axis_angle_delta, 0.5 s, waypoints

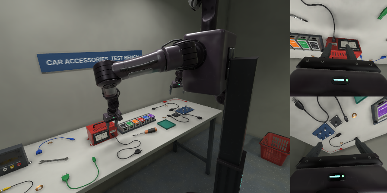R 401 -357 261, 30 -30 -91, 70 71 0, 110. L 578 251 142, 35 -8 -93, 22 98 0, 46. Base. Camera -170 750 610, 62 -72 -29, -77 -64 -5

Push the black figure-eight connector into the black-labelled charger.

right position: -0.2 0.1 0.1; rotation: -0.74 -0.68 -0.02 0.1
left position: -0.2 0.1 0.1; rotation: -0.88 -0.46 -0.09 0.1
base: 2.8 -2.5 -0.8
